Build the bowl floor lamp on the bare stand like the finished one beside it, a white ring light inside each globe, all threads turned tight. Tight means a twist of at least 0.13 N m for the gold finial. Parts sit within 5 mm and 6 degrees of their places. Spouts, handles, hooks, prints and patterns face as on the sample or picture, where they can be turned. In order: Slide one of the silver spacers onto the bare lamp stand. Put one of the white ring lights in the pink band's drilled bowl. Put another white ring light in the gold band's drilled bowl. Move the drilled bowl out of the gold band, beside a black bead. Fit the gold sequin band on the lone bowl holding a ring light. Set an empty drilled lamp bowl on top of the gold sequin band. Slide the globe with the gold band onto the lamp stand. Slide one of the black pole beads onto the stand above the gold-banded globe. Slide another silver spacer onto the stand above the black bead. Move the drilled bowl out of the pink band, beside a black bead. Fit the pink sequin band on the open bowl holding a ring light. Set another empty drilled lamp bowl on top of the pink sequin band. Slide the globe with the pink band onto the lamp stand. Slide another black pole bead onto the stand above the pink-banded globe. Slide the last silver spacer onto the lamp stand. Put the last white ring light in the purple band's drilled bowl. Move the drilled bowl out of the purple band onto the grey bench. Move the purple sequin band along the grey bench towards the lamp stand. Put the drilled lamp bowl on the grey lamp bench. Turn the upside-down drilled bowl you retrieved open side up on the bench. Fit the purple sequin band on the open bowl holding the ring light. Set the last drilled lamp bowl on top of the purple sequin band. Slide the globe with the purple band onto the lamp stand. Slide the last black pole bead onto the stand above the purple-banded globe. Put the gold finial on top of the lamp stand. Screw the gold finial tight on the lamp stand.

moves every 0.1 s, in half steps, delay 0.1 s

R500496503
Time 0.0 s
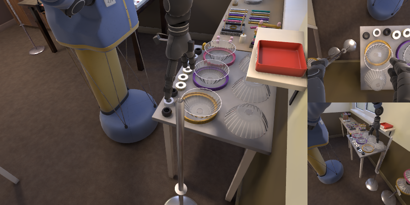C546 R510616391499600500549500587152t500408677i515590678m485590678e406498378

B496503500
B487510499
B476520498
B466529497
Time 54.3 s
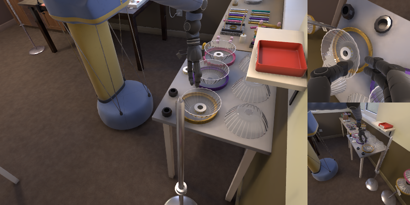C546 R534665441504590457492544590026t500475677i515524678m485523678e458530424

R498530489
R499532487
R501528489
R501520492
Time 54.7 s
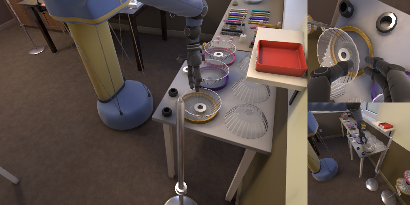C546 R534671438504590457492543590026t500475677i515524678m485523678e458534423

R499508496
R499500501499500499500
hold
Rt500504500i500495500m500495500
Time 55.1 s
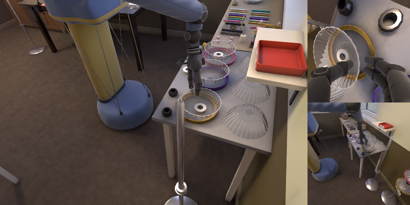C546 R534674436504590456492544590026t500475677i515524678m485523678e458536423

Rt500505500i500494500
Rt500505500m500494500
Rt500505500i500494500m500494500
Rt500505500i500494500m500494500
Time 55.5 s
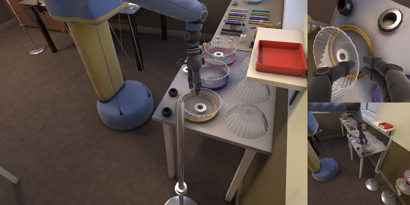C546 R534674437504590456492544589017t500480677i515519678m485519678e458536423

Rt500505500i500494500m500494500
Rt500505500i500494500m500494500
Rt500505500i500494500m500494500
Rt500505500i500494500m500494500
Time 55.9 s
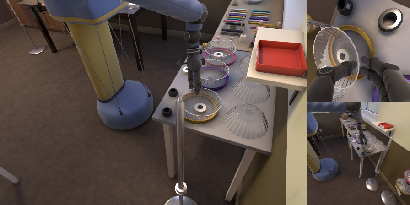C546 R534674437504590456492544589005t500485677i515512679m485512678e458536423

Rt500505500
Rt500510495i500492496m500492496
Rt500520489i500484491m500484491
Rt500528483i500478487m500477487
Rm500478488
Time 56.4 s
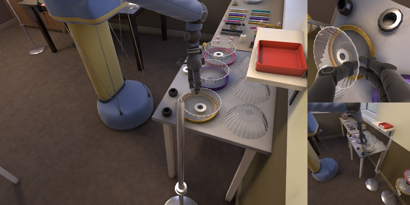C546 R534674437504590456492544589000t500489676i515508678m485508678e458536423

Ri500478489m500478489
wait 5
R500494503
hold
hold
hold
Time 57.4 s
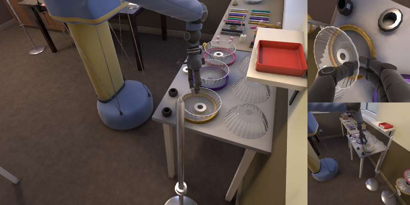C546 R534674437504590456492544590000t500490676i515507678m485508678e458536423

R500492503494500500500
R500486503492500499500
R500472506489500499500
R498460504489500499500e520474517
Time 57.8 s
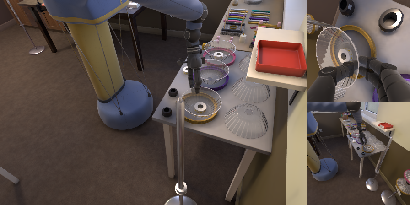C546 R534672437504588453492547588000t500490676i515507678m485508678e459535424

R498450507492500499500e520454520
R496446511494500500500e519444521
R491452524e510454515
R486460539e512462516
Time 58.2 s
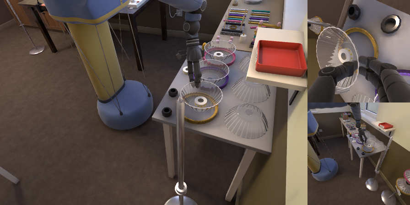C546 R534663438505586449492551585000t500490676i515507678m485508678e462526427

R478466565e533452537
R469470586e544448549
R464478601e554444564
R458490604e554462564
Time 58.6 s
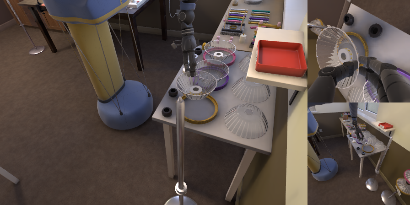C546 R529656452506586449492552585000t500490676i515507678m485508678e468514434

R456496608e558466572
R452500606e559472576
R454504605e555490569
R451510602e553504566
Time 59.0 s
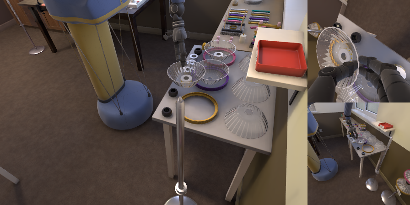C546 R519656474506586448492552585000t500490676i515507678m485508678e480506449

R455520588e552500571
R460526570e548502570
R473526545e533514543
R481524524e517522517
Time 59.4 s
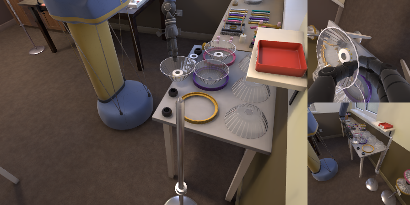C546 R510661491505586448492552585000t500490676i515507678m485508678e491505465

R491512511
hold
hold
hold
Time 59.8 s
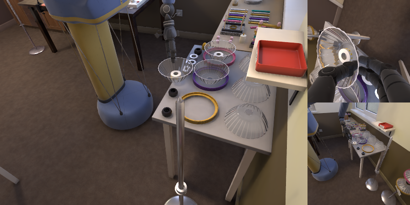C546 R509664492505586449492551585000t500490676i515507678m485508678e493508468

R500506503
R499516501
R497530500499500499500
R499538501497500497500
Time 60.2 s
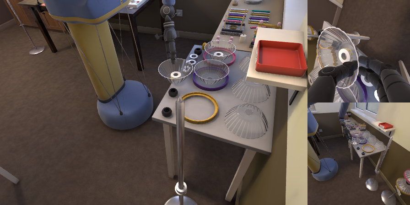C546 R508666492505586449492551585000t500490676i515507678m485508678e494510468

R500534503
R498526504
R497518503
R497512503t500521489i500484492m500483492
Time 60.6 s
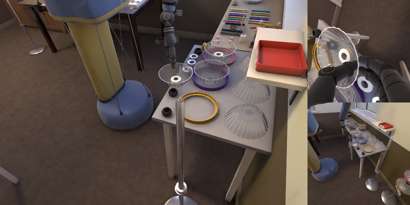C546 R508674492506585448493552585000t500490676i515507678m485508678e496517469

R500506503t500507497i500494498m500494498e503506503
Rt500499500i500501500m500501500
Rt500498500i500502500m500502500
Rt500497500i500503500m500503500
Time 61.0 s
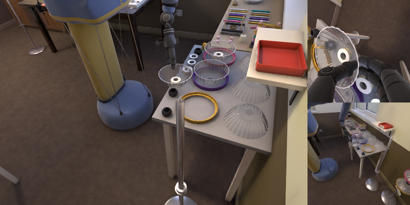C546 R508675493506585448493552585000t500488676i515508678m485509678e497518470

Rt500497500i500504500m500504500
Rt500487500i500514500m500513500
Rt500484500i500514500m500514500
Rt500486500m500511500
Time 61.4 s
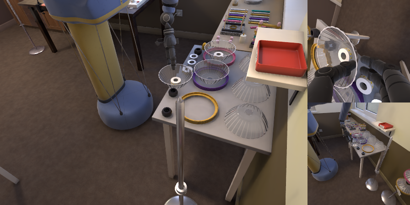C546 R508675492506585448493552585014t500480676i515516678m485516678e497518470

Rt500496500
Rt500502500
hold
hold
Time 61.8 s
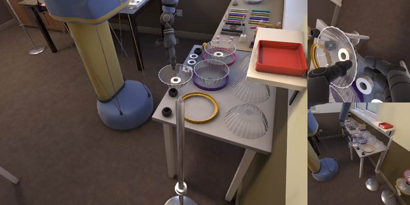C546 R508675492506585448493552585029t500473676i515524678m485524678e497518470

hold
R498486507
R498474513
R497458521
R497450527t500499500i500501500m500501500
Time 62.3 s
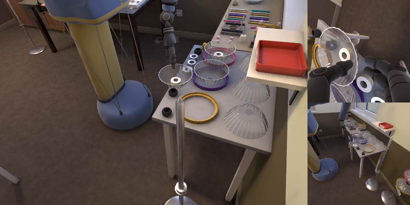C546 R508673493506585448493552585028t500474676i515524678m485524678e497516470

R500452521500502500500
R502460511503504500500e489468496
R509460498504508502500
R518458487506512500500
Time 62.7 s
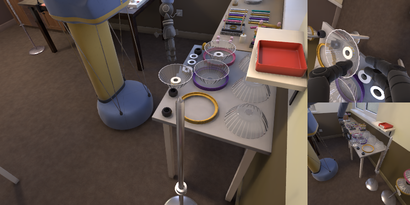C546 R508664497505586449494552585030t500473676i515525678m485525678e496509471

R526462469508516501500
R534468451510520499500
R542476436513524499500
R550480427516528500500e440492423
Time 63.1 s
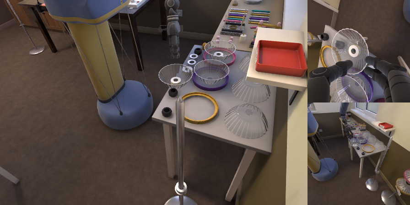C546 R513656491500588453504547588030t500473676i515525678m485525678e487502461

R550486424517532498500e441498427
R549490425517532495500
R544494429516532494500
R543496430516532494500
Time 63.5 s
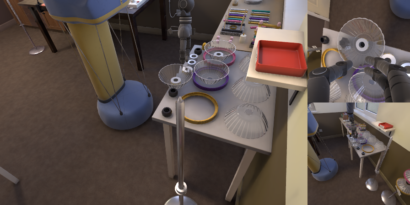C546 R524654475491593466524535590030t500473676i515525678m485525678e475502446

R543500430516532494500
R544502432516532491500e463530455
R544506432515532490500e460540452
R544508432513532488500e457564445
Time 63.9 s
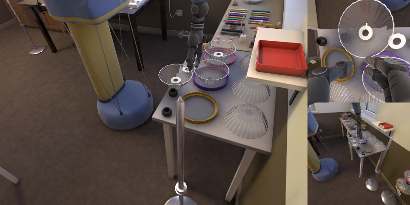C546 R533654460488597480547523585030t500473676i515525678m485525678e466507435

R546514428513534488500e461570449
R547518426513532488500e471558464
R547524432511528488500e482550476
R543530440508526488500e492550485
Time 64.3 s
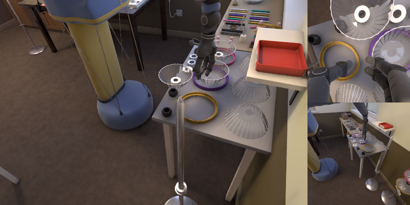C546 R543658445492599493568511573030t500473676i515525678m485525678e458518426

R534538454506520489500e495550488
R525542468505516490500e498548491
R515536481502510493500
R507524493500506497500
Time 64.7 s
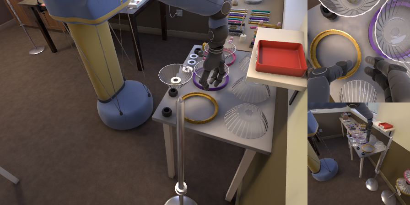C546 R551666434498600499579502561030t500473676i515525678m485525678e457527423

R503510500500502497500
hold
hold
hold
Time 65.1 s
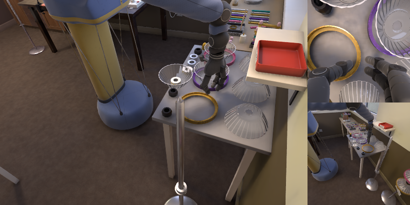C546 R553670432500600500581500559030t500473676i515525678m485525678e457530422

R500508503
R500520506
R498536507
R500544506
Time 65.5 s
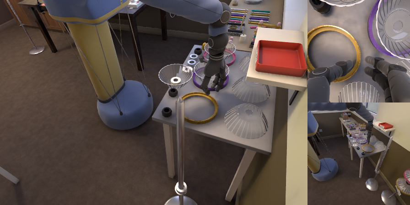C546 R553672432500600500581500559030t500473676i515525678m485525678e457532423

R500542506
R498532504
R499522501
R499518501
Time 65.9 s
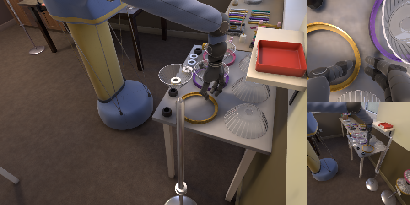C546 R553681433500600500580500559030t500473676i515525678m485525678e459538423

hold
hold
R500496503
Rt500504500i500496500m500495500e508500506
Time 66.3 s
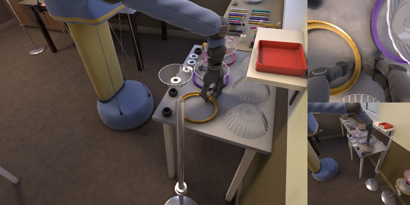C546 R553684433500600500581500559030t500473676i515525678m485525678e459540424

hold
Rt500504500i500496500m500495500
Rt500504500i500496500m500495500
Rt500504500i500496500m500495500
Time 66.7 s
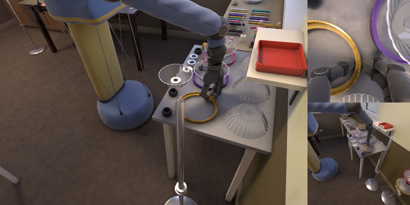C546 R553684433500600500581500559022t500477676i515522678m485521678e460539424

Rt500504500i500496500m500495500
Rt500504500i500496500m500495500
Rt500504500i500496500m500495500
Rt500504500i500496500m500495500
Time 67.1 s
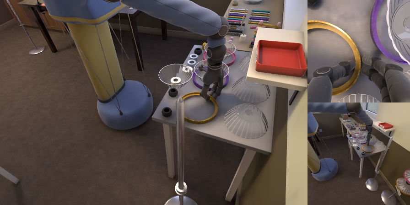C546 R553684433500600500581500559013t500481676i515518678m485516678e460539424

Rt500499500i500495500m500498500
Rt500499500m500500499
Ri500495500m500500499
Ri500495500
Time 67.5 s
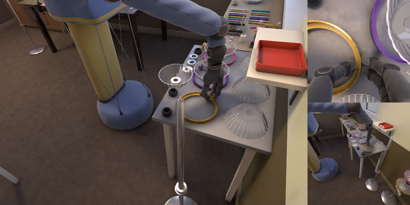C546 R553684433500600500580500559009t500482677i515513678m485513678e460539424

Rt500510496i500493497m500492497
Rt500521491i500487494m500484494
Rt500529485i500481489m500478490
Rt500526487i500480490
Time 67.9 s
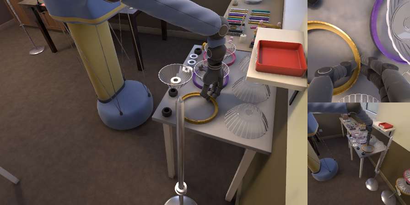C546 R553684433500600500581500559004t500485675i515511678m485511677e460539424

Ri500479489m500478490
hold
hold
R500492503497500503500
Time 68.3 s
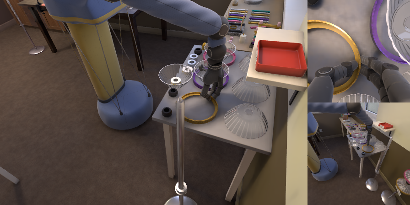C546 R553684433500600500580500559002t500486675i515511678m485511677e460539424

R500486503495500507500
R502478506491500514500
R502470506486502518500e553500542
R502464506488502516500
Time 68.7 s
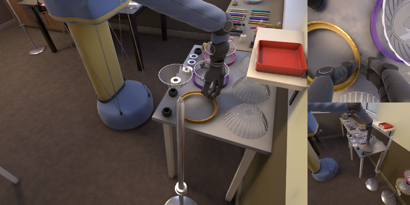C546 R553681433493600495580509559000t500490673i515508677m485508677e464538428

R500460503492500512500
R498450504
R496436504
R487424512499498501500
